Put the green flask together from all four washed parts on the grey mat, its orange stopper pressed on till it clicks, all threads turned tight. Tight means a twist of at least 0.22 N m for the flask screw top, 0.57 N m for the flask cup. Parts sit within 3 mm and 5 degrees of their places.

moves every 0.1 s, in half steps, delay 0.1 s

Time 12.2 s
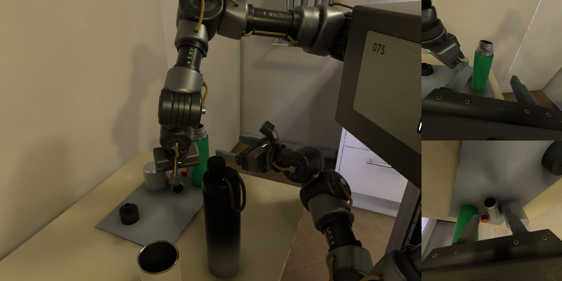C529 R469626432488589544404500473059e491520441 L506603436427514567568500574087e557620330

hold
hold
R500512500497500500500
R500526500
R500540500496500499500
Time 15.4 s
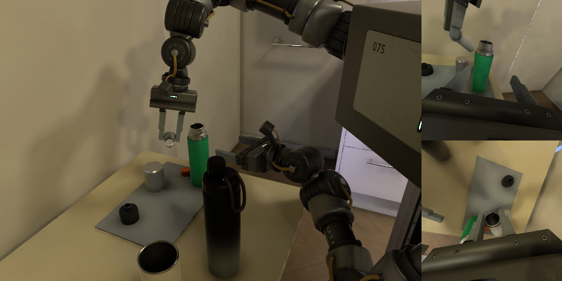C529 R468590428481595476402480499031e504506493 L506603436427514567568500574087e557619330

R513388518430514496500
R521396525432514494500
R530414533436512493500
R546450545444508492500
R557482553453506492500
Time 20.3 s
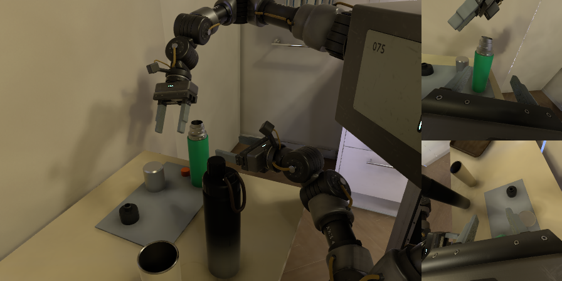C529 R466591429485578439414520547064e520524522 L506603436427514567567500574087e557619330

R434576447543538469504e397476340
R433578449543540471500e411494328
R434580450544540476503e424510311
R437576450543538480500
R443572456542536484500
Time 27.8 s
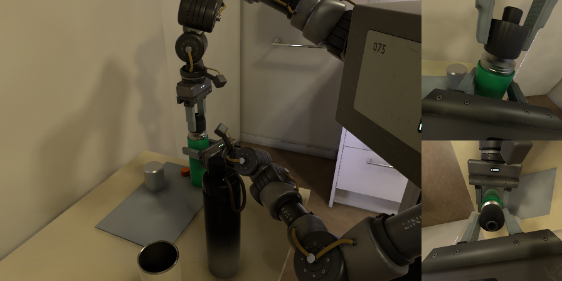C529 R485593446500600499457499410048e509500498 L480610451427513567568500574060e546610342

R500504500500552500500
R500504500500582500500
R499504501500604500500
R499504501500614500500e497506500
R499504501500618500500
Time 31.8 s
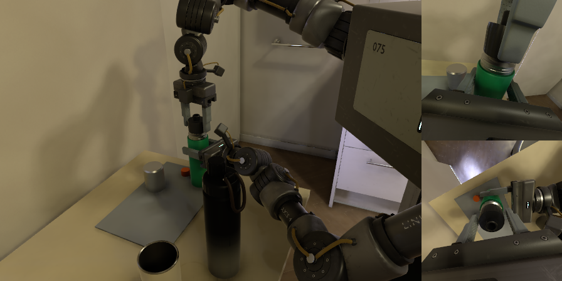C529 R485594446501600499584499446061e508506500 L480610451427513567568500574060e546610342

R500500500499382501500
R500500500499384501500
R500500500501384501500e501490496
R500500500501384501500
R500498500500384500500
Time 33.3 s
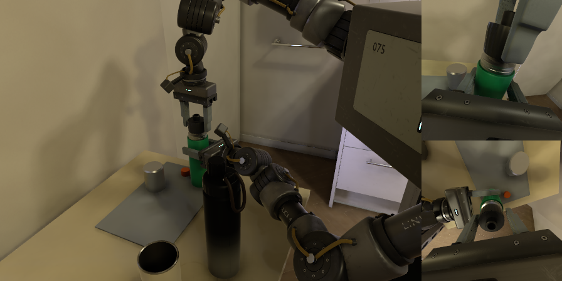C529 R485595447500600500411500546061e509501498 L480610451427514567568500574060e546610342

R500500500499382501500e500510508
R500500500500384500500
R501500499501384501500
R500498497501388501500
R501500499500406500500
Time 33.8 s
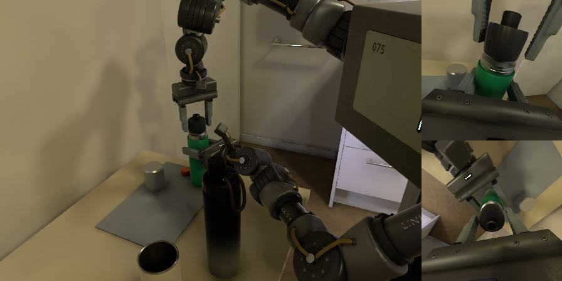C529 R485595447499600499417499444061e509501498 L480610451427514567568500574060e546610342

R500500500500432500460
R499500501500464500460
R500500500500488500460
R500500500500498500490
R500500500500500500490
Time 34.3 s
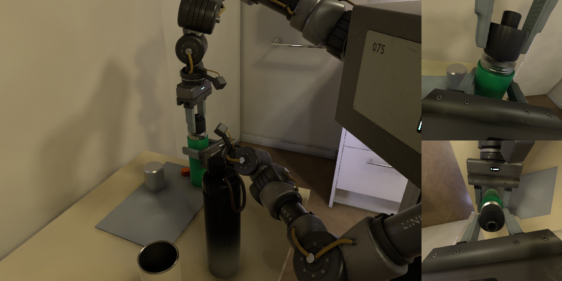C529 R485595446499600499457499410048e509501498 L480610451427513567568500574060e546610342

R500500500500500500490
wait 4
R500500500500524500500
R500500500500552500500e500498497
R500500500500582500500
R500500500500604500500
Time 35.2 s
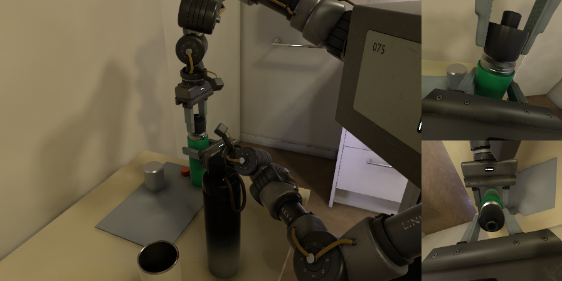C529 R485595446499600499441499419048e509501498 L480610451427514567568500574060e546610342

R500500500499616499500e499506501
R500500500499618499500
R500500500500614500500
R500500500500616500500
R500500500500618500500e499504501
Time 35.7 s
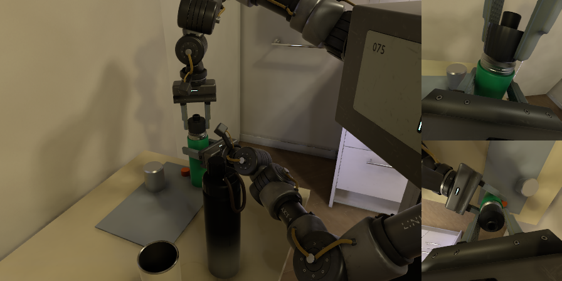C529 R485595446500600500400500507048e508503498 L480610451427514567568500574060e546610342

R500500500500618500500
R500500500500618500500
R500500500500618500500e499504501
R500500500500616500500
R500500500500616500500
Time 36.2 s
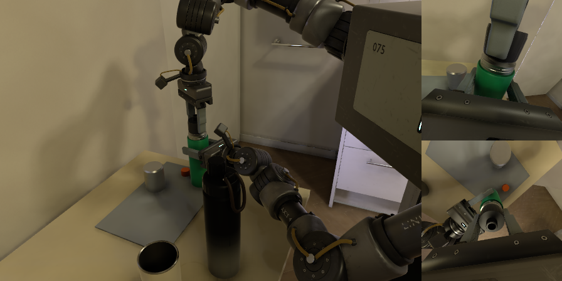C529 R485595446500600500460500591048e508505499 L480610451427514567568500574060e546610342

R500500500501618501500e499504501
R500500500500618500500
R500500500501618501500
R500500500501616501500e499504501
R500500500500616500500e503492500
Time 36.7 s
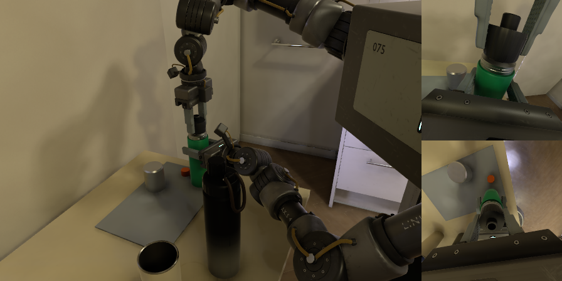C529 R485595446501600500561500579048e507507500 L480610451427513567568500574060e546610342

R500500500500616500500e504484496
R500500500500616500500
R500500500501616499500
R500500500501616499500e499502499
R500498500500616500500
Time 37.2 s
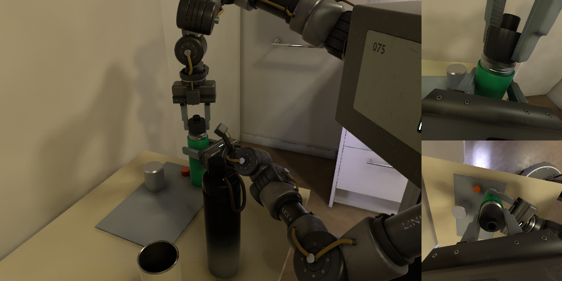C529 R485595446501600499599499484048e508506500 L480610451427513567568500574060e546610342

R503498500500616500500
R500498500501612499500
R500498500501594499500e499500499
R500498500500568500500
R501498499500538500500
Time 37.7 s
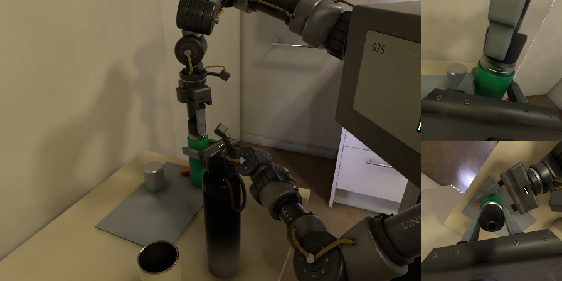C529 R485595446500600499539499408048e507507500 L480610451427514567568499574060e546610342

R500498500500512500512
hold
hold
hold
R501500499500496500500
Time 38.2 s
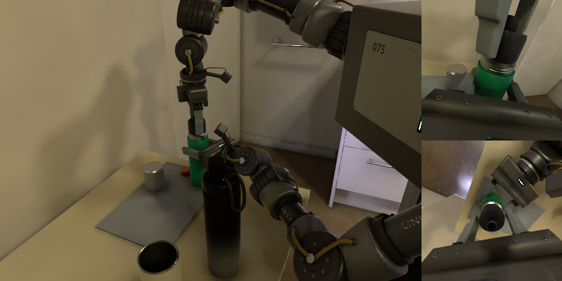C529 R485595446500600499523499403060e507508501 L480610451427513567568500574060e546610342

R500500500500480500500
R500500500500456500500
R501500501500428500500e501492496
R503500500500406500500
R501500499500396500500
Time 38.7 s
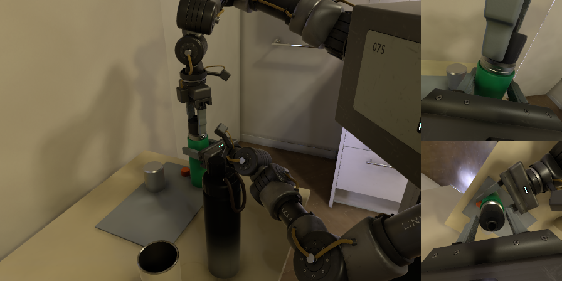C529 R485595447500600499552499415060e508507500 L480610451427513567568500574060e546610342

R500500500500394500500
R500500500501396501500e501490493
R500500500501396501500
R501498499500394500500
R500498500500398500500e501492496
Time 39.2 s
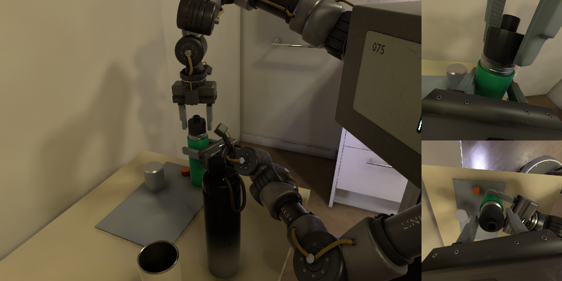C529 R485595446500600499600499494060e508505499 L480610451427513567568500574060e546610342

R499500501500416500500
R500500500501440501460
R501500499500468500460
R500500500500490500460
R500500500500498500460
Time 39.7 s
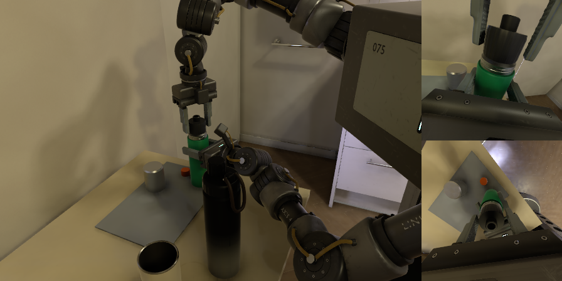C529 R485595446501600500583499556053e508504499 L480610451427513567568500574060e546610342

R500500500500500500490
R500500500500500500490
R500500500500504500490
R500500500500524500500
R500500500500548500500
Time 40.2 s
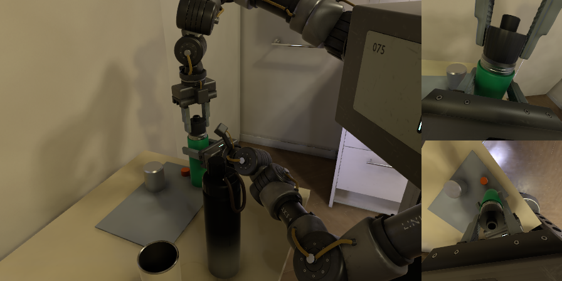C529 R485595446501600500584500555048e508504499 L480610451427513567568500574060e546610342

R500500500500576500500e500500500
R500500500500598500500
R500500500500608500500
R500500500500610500500
R500500500500610500500e500502503
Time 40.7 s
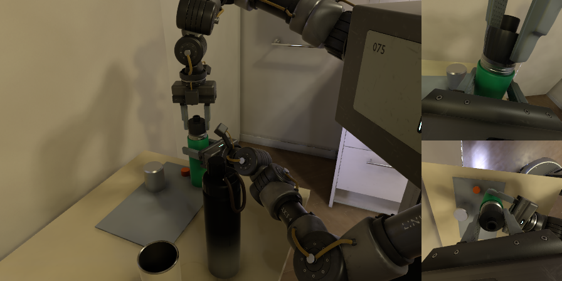C529 R485595446501600499597499477048e508506500 L480610451427513567568500574060e546610342

R500500500500608500500
R500500500500588500500
R500500500501562499500
R500500500500534500500
hold
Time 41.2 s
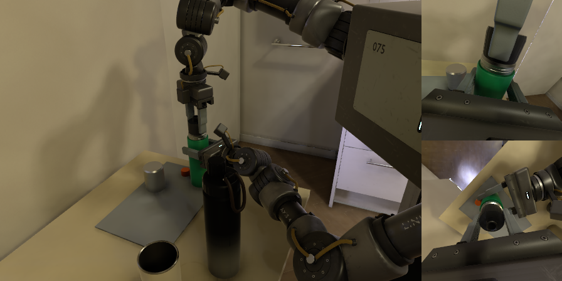C529 R485595446500600499555499416048e507507500 L480610451428513568569500573060e546609342

hold
hold
R500500500500506500516
hold
hold
hold
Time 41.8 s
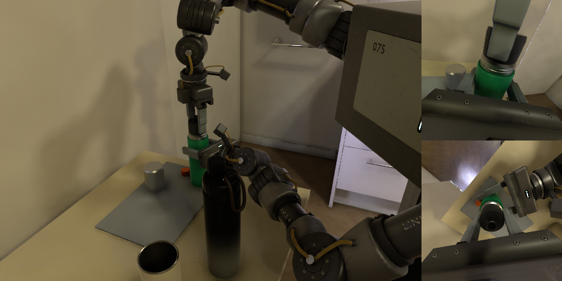C529 R485595446500600499552499415054e507507500 L480610451428514568569500573060e545609341

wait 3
L501500501
hold
hold
R500490500
R500478500e507480495
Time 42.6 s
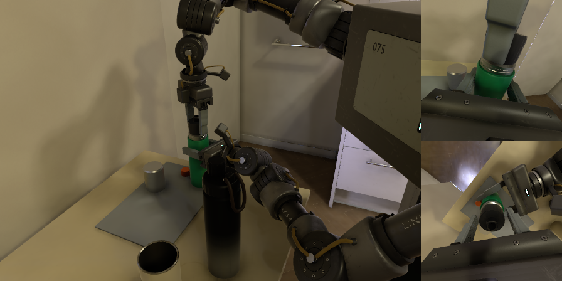C529 R485595446500600499551499414064e507508500 L480610451427514567568500574060e546610342

R501460499e517456494
R501446501499498499500e522450496
R495446514497488497500e526464510
R487458532493474496497
R478480556486454495500
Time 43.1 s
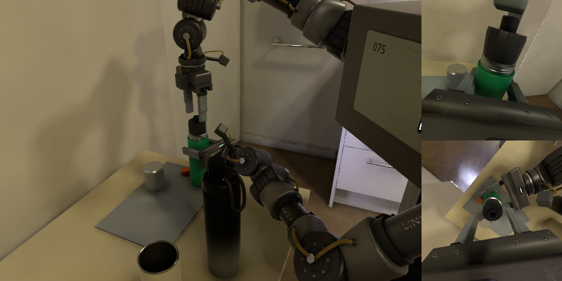C529 R484585447501600498554498416064e512499501 L480610451427513567568500574060e546610342

R469500575480436495500
R467528571476428497500
R468554552473422500495e507540531
R471580528472422504500e489556517
R473598508469422507500e476578511
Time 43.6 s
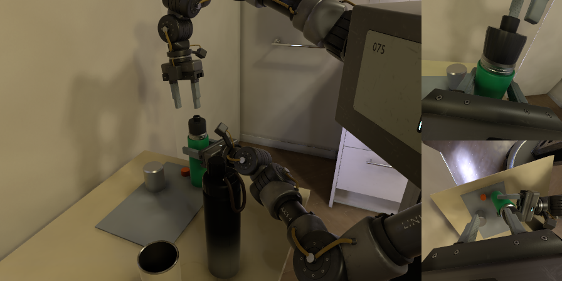C529 R477588463510598481590483460056e518506513 L480610451427514567568501574060e546610342

R477608498468426511500e473588505
R481610491467432513497
R491608481468440514500e476578491
R497604470474448514500e474572484
R504590469481464512500
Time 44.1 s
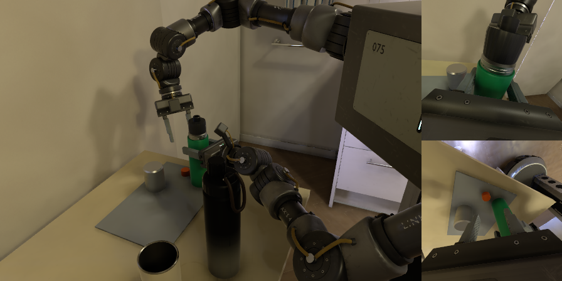C529 R471618462521590462595492532053e509530512 L480610451427514567568500574060e546610342

R507574471486476509500
R505548480492488506500
R502526489497496503500
R501512496
R501504499500500500500
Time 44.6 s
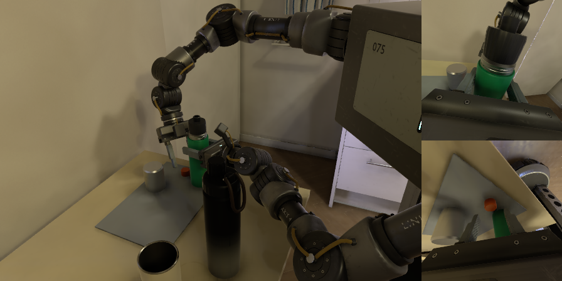C529 R472632457522588457589500546053e507537509 L480610451427514567568500574060e546610342

hold
hold
R500508500
R500516500
R500524500
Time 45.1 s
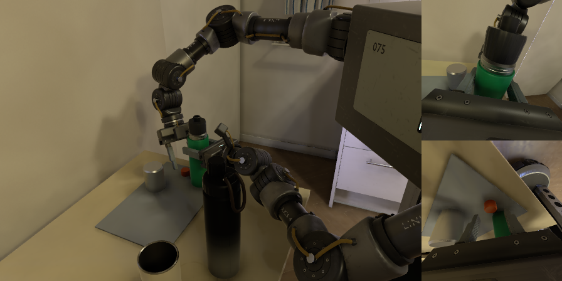C529 R472634457522588457589500547053e507539509 L480610451427514567568500574060e546610342

R500526500
R500520500
R500512500
hold
R500502500
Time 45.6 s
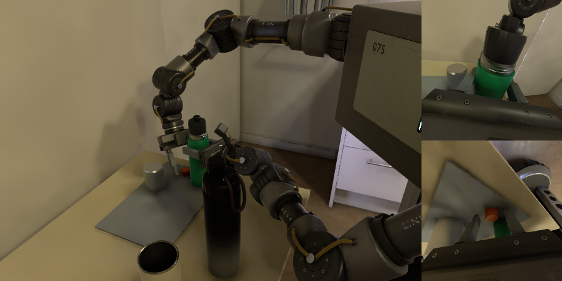C529 R472639457522588457589500547053e506541508 L480610451427514567568500574060e546610342

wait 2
R500498500500500500460
R500498500500500500460
R501500499500500500460
R501500499500500500461
hold
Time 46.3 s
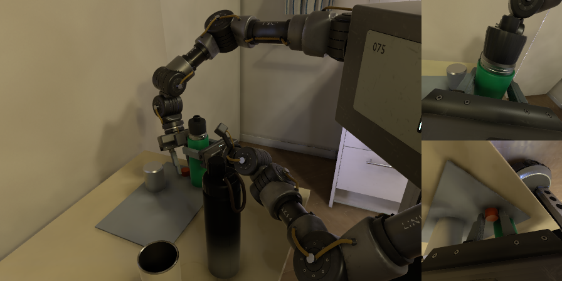C529 R472639457522588457589500546029e506541508 L480610451427514567568500574060e546610342

R500500500
R500498500
R499490501
R499476501500502500500
R500452503500508500500
R500428503503514500500
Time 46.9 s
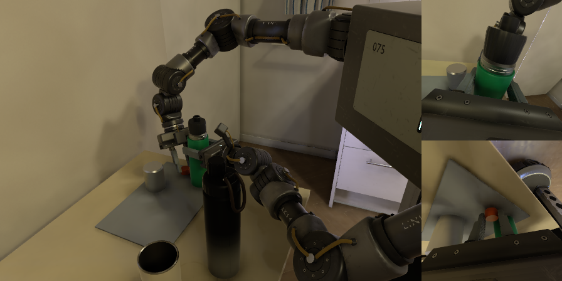C529 R472637457522588457589500546028e507540509 L480610451427514567568500574060e546610342

R497406506504522501500
R497396506506530500500e537448540
R500388506506536500500e544448543
R503388503503538500500e545454539
R507386501501542501500
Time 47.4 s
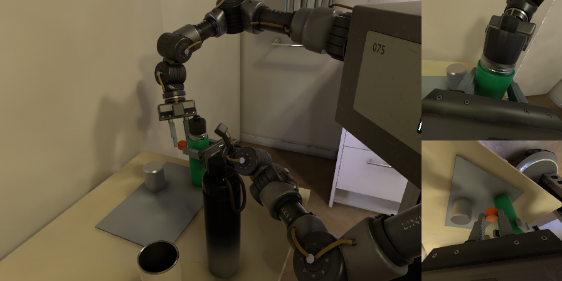C529 R472612459511590457597499524028e516528518 L480610451427514567568500574060e546610342

R514388497501546501500
R518394492500548500500
R522402485497548500500
R531426469494546500500
R541454453493542502500
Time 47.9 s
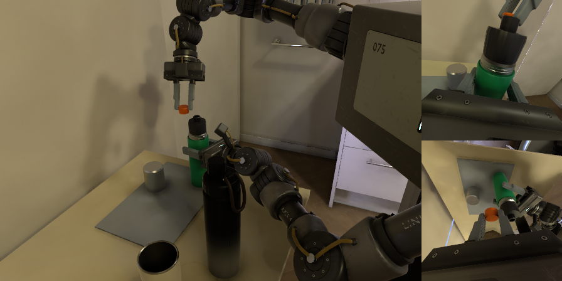C529 R476583457491590457598501482028e529520528 L480610451427513567568500574060e546610342

R539488449494532500500e507492504
R533512452494524500500e497496497
R520520469496514499500
R508518488
hold
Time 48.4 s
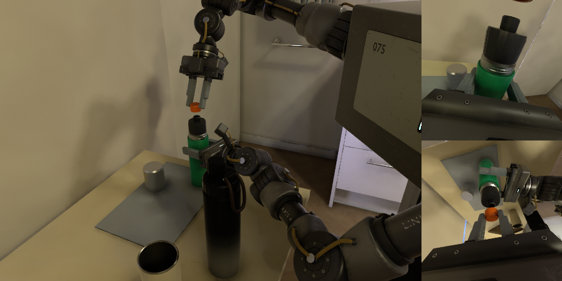C529 R484580446478588457590500456028e530519529 L480610451427513567568500574060e546610342

hold
hold
R500500497
R499502499
R497504497503500500500
